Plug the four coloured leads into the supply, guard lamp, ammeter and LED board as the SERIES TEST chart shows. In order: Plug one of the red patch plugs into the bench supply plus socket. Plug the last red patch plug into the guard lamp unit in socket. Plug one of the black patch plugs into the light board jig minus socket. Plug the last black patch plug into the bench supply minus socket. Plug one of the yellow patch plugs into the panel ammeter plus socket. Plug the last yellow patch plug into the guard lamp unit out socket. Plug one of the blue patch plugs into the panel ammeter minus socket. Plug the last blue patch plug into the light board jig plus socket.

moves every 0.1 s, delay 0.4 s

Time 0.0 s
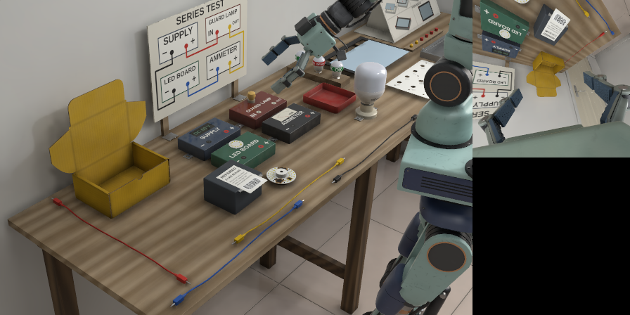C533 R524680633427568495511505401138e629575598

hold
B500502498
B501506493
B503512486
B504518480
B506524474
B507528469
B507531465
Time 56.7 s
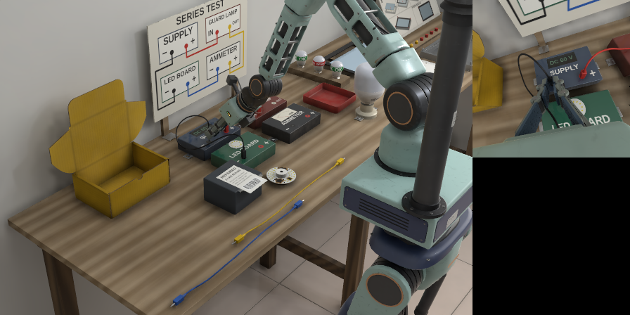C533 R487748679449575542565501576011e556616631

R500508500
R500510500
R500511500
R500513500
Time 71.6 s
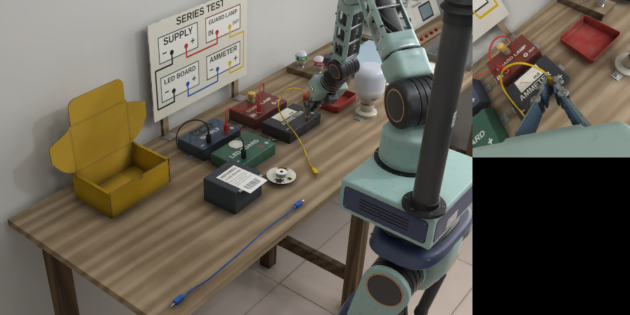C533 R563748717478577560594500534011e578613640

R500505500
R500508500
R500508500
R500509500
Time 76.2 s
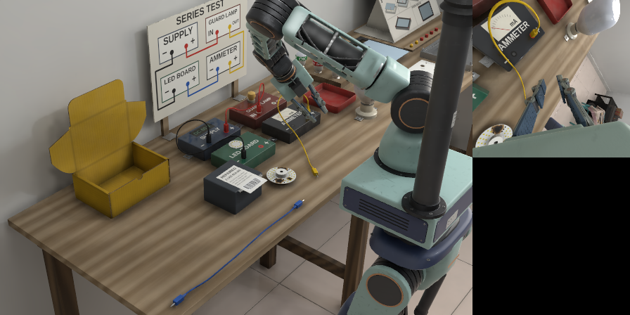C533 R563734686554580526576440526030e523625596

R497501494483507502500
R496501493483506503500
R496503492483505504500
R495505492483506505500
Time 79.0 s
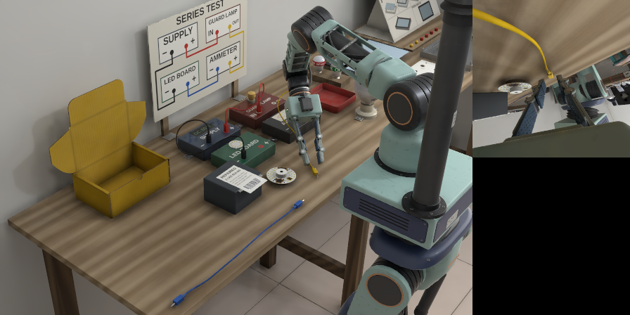C533 R560759659516564425598500521030e552655646

hold
hold
R499503500
hold
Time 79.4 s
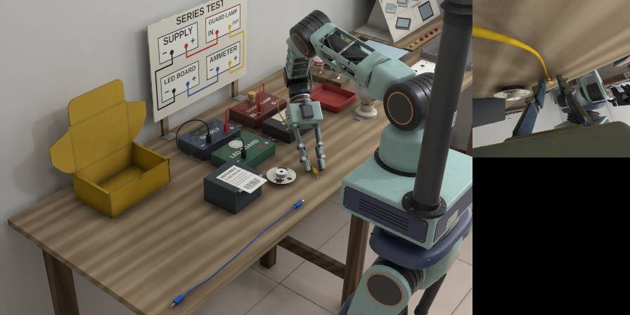C533 R560762658517564425598500521030e552658646

hold
hold
hold
R499495500
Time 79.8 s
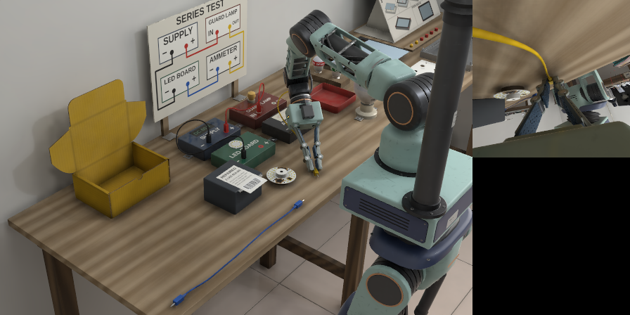C533 R561763658517564425598500521011e551658646

R498486501500501502500
R494472504501502507500
R490464507502503513500
R485464511504504516500
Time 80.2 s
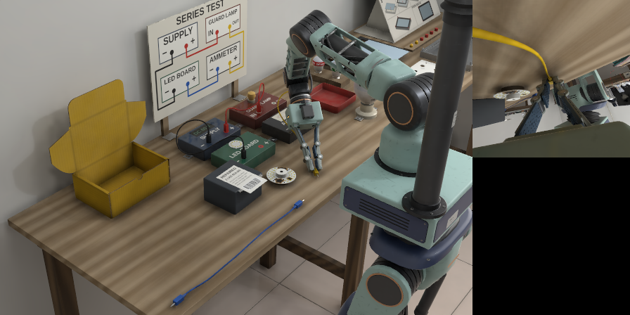C533 R560763658517564425598500521011e551658646

R482465515506504517500
R481469518507503517500
R479471520508504517500e514473496
R479474525509504516500
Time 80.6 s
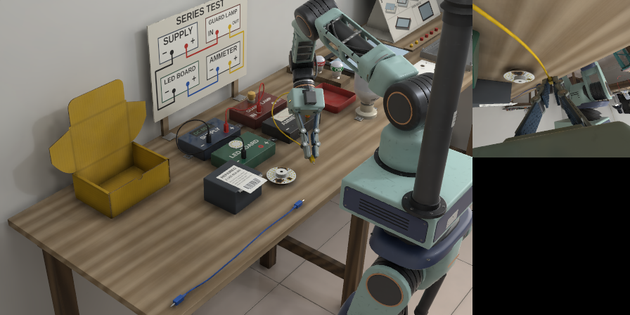C533 R557750660505568427597513518011e554646645

R480477530509504515500
R480479535510504516500
R482481536511504516500
R485483536512504515500
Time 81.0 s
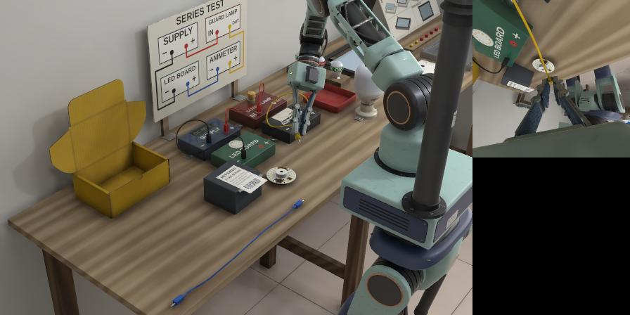C533 R548737668482575436592535516011e561631644

R488485535512504514500
R492485533514504512500
R495484528516504510500
R497484525517504509500
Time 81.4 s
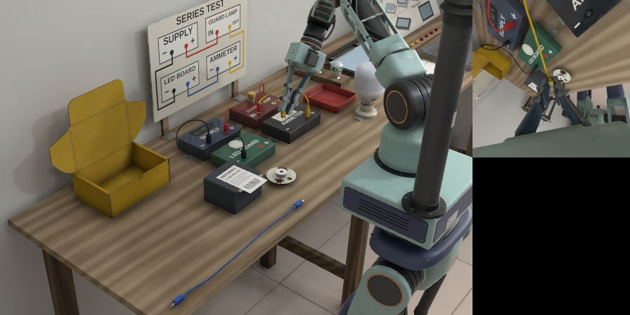C533 R540727683462577449583553518011e568626645

R498485524517504507500
R499487524517505505500
R500488523517506504500
R500490522518507503500e503480486
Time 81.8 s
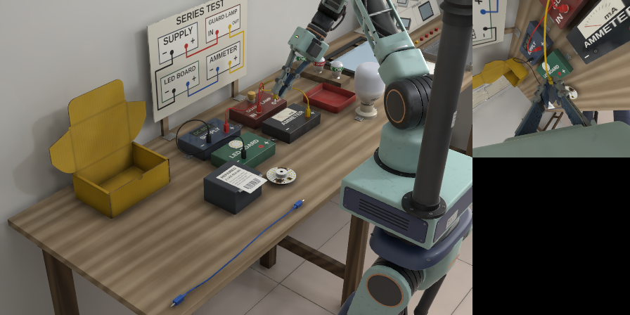C533 R537720697446578469574562527011e575621644

R500494522517508502500
R499499522517508500500
R500502524518507498500
R501506525517506496500
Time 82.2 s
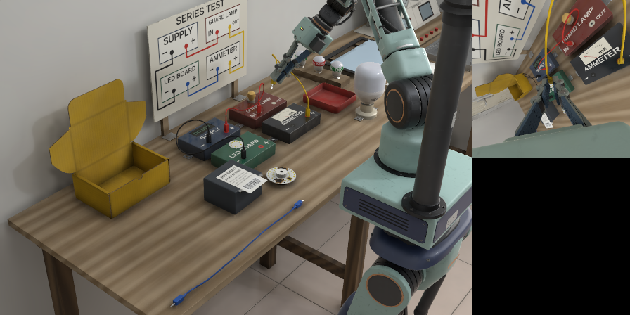C533 R536715708438578495571559538011e579611639

R501511526517505494500
R501515527517504491500
R502518527516503489500
R501524527514502488500
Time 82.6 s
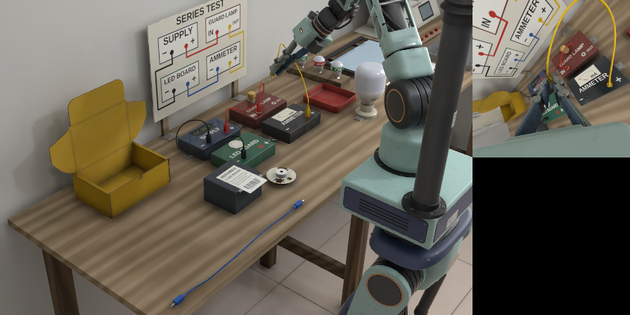C533 R536714718440577522576547544011e580605635

R501529527513502487500
R501535523511501487500e485524514
R501538517508501489500e481528513
R500533511505501493500
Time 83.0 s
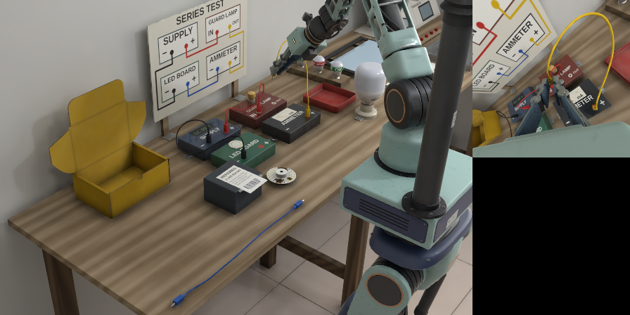C533 R537722730452576544584525549011e578607635

R499524505502500496500
R500514502501500498500
R499506500
R500502500
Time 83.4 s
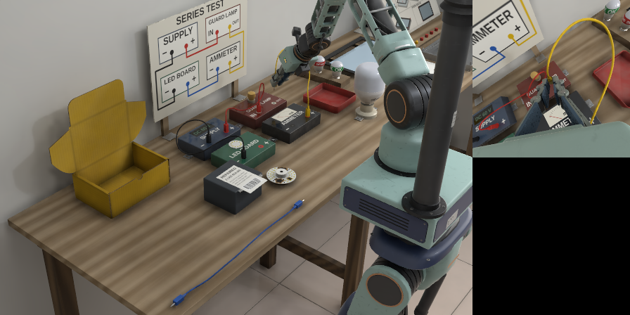C533 R538737739466577555587503549011e572617641

hold
hold
hold
hold
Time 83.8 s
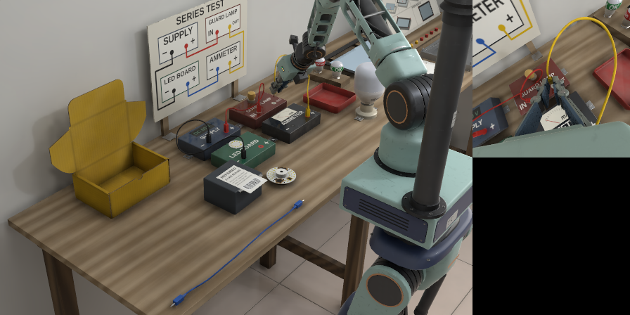C533 R538742740469577556587500549011e567622642

R499503500501500500500
R499506500501500499500
R499508499
R500508500501500499500
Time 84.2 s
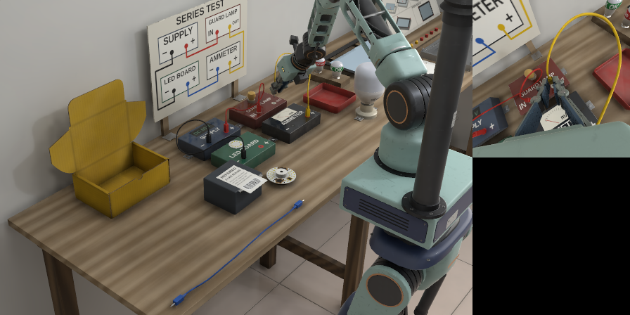C533 R538742740468577556587500549011e567623643

R500509500
R499509500
R500507500
R500504500
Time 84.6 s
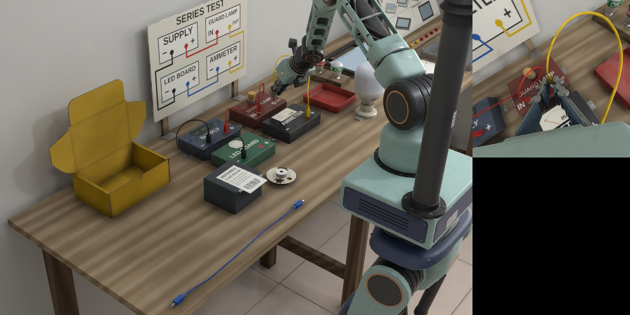C533 R538745739469576557587499549011e565624642

R500505500
hold
hold
hold
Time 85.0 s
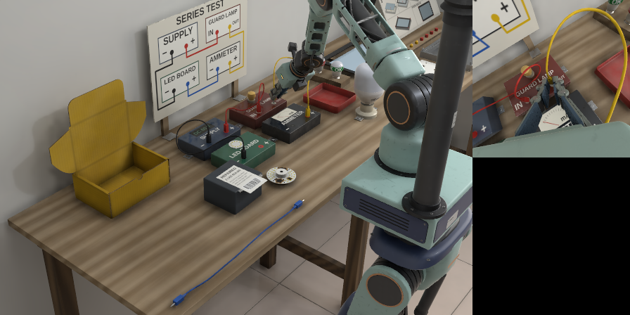C533 R538748739469576557587498549011e562627643

R500506500
R500507500
R500508500
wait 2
R500505501
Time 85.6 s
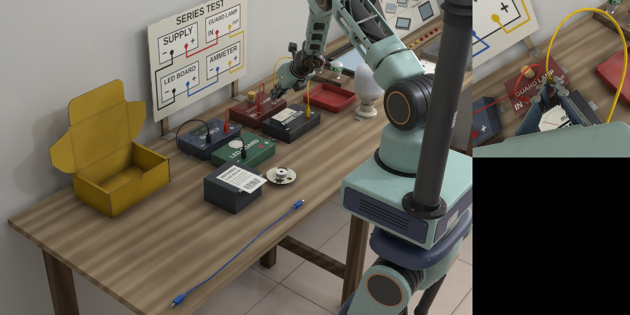C533 R538748739469576558587498549011e562627643

R500508501
R500510501
R500512501
R500512501
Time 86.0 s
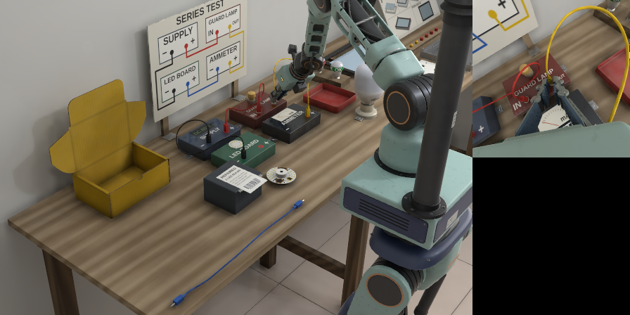C533 R538749739469576557587498549011e562628643

R500514501
R500515501
R500517501
hold
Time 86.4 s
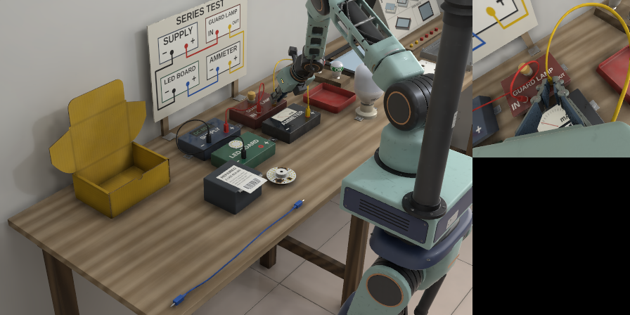C533 R538751739469575558587498550011e560630643

hold
R500513501e506503505
R500509501e507500504
R500505501
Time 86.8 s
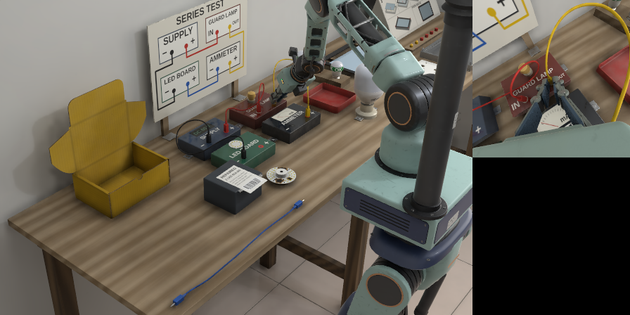C533 R538751739468575558587498550011e559631643

R500501501
R500500501
R500498500
hold
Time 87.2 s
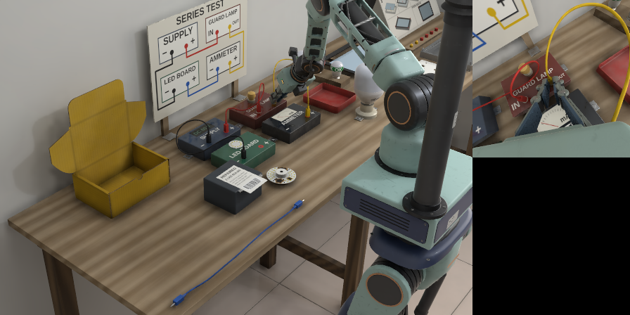C533 R538751739468575558587498550011e561630643

hold
R500498500500500500519
hold
hold
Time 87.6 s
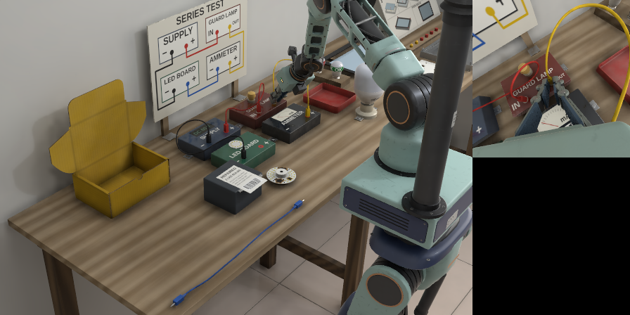C533 R538751739469576557587498549011e562629643

hold
hold
hold
R501497498
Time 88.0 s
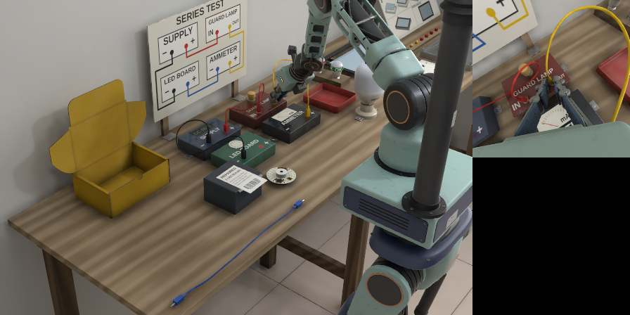C533 R538750739469576557587498550020e562629643

R503490495
R504478491500499499500
R504466485501496497500
R503457480502492496500e512460479
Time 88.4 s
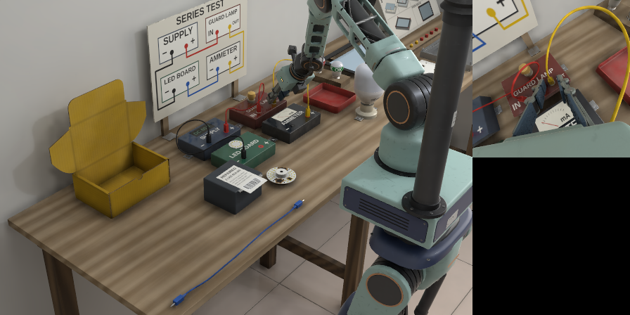C533 R538750739469576557587498549030e562629643

R500452477502489495500e519457477
R498451476502487494500
R495452475502485493500
R493452473502485493500
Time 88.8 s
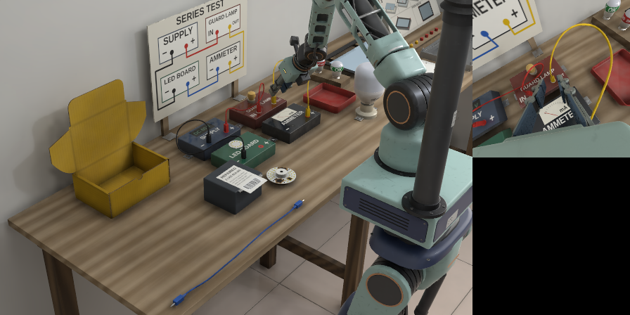C533 R539738734469576557585495553030e563620639

R493452473502485493500
R491454472502484493500
R490455471503484492500
R488457470504485492500
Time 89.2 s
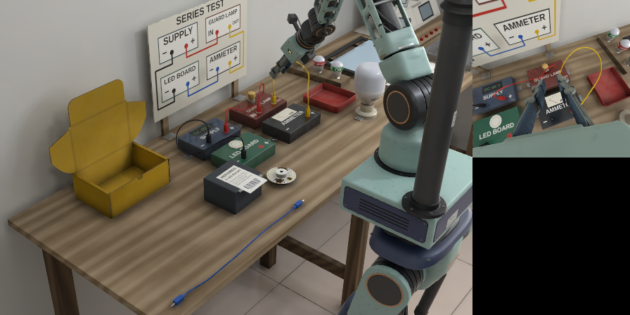C533 R538717723465577553572485568030e571602627

R484459468505484491500
R482463467506484490500
R479467465507485490500
R478473464507486489500
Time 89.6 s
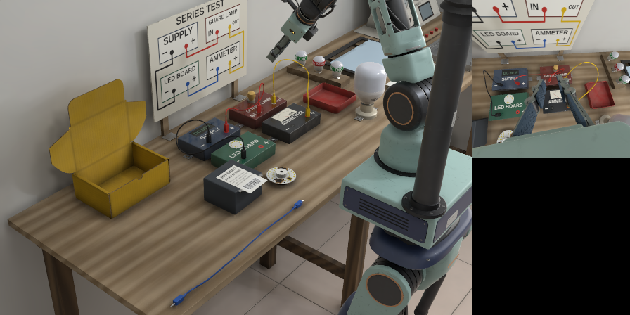C533 R534696711462579549552475582030e574589611

R477480463508487488500
R477488463508489487500
R478494463509490487500
R482503464508491486500e499498478
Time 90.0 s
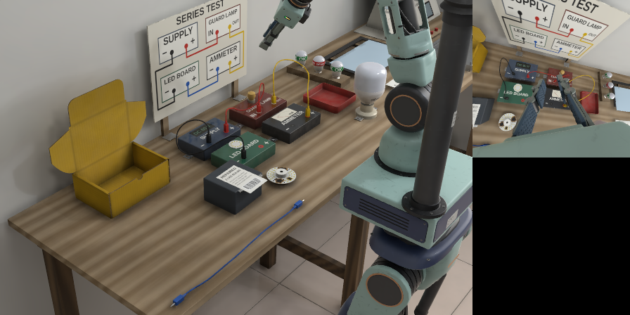C533 R526680696463580548528460588030e578581593

R486510464508491485500e493500480
R492518465508492484500e485502478
R500527464507493483500e478506474
R508534466507495483500e471510469
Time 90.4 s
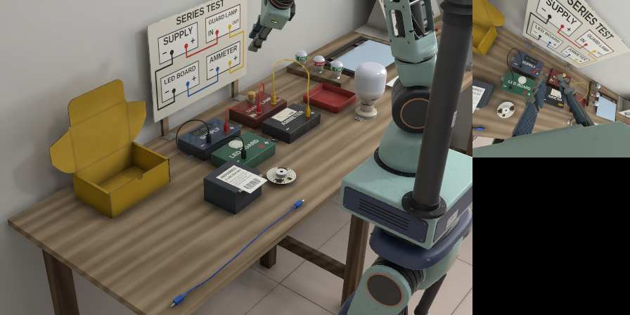C533 R516676679470580552504446584030e580578580

R514538466506496484500e466515463
R517539465506498484500e462520458
R518538465506499484500e463525456
R519537463505499483500e467529456
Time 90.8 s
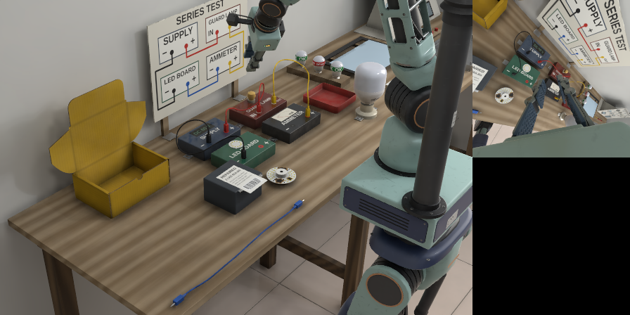C533 R514685664483579559481439577030e574579570

R517535462504499483500e473530461
R516534462503499483500e478527469
R514533461501499482500
R513532460499499481500
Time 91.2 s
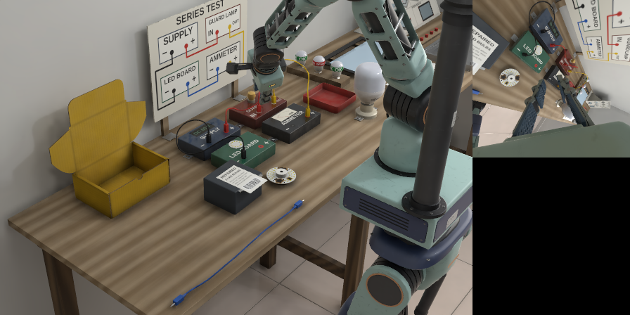C533 R521702649500575566463439570030e558587551

R511531462497498481500
R509529465495497482500
R509530465494497482500
R508530467493498483500
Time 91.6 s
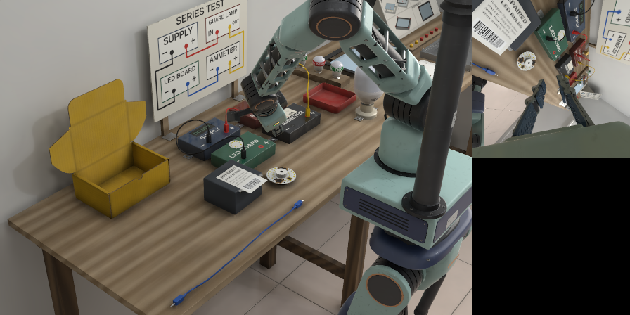C533 R528717631519569570447448566030e547600536

R508532469491498483500
R509534473490497484500
R510536480490497486500
R509533488492498489500
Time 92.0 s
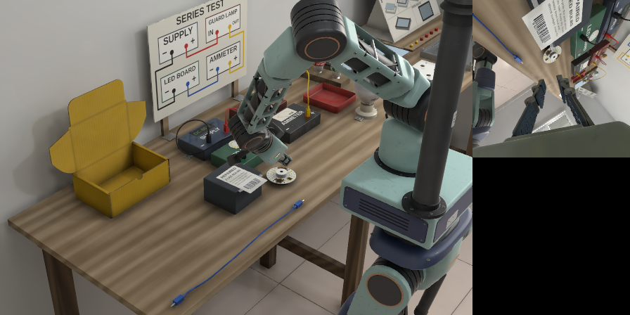C533 R532730616534566567432468566030e540609533

R507527497495499494500e485522505
R505518501497499497500e491514502
R503508501498500499500e496505502
hold
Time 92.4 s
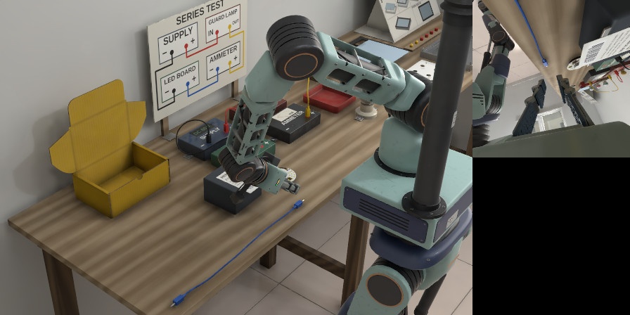C533 R537746605547564561425494565030e530619535

R500501501
hold
hold
hold
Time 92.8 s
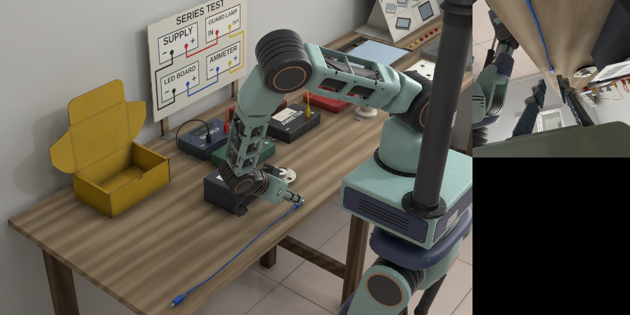C533 R539752605550564559424500565030e526627537

R502503505
R504508510
R506514513
R507517513
R506518510
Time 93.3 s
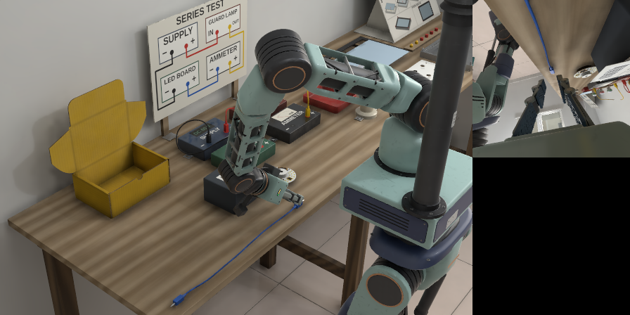C533 R539752605550564558424500565030e525627537

R504516506
R502511503
R501506502
R500504501499499501470
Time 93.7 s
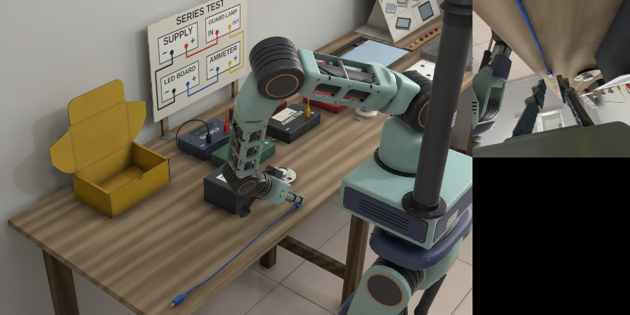C533 R541758610550564558424500565030e522632539

hold
hold
hold
R501503499
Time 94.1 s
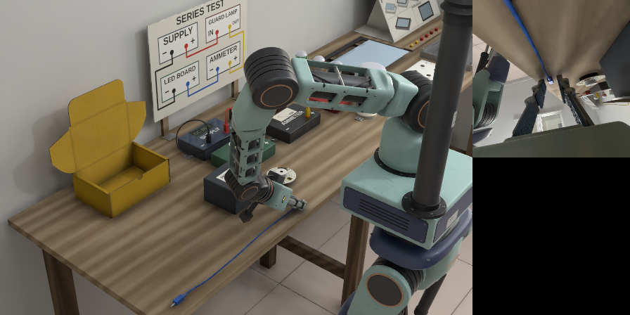C533 R542762612550564559424500565030e520637539

hold
hold
hold
R501496499
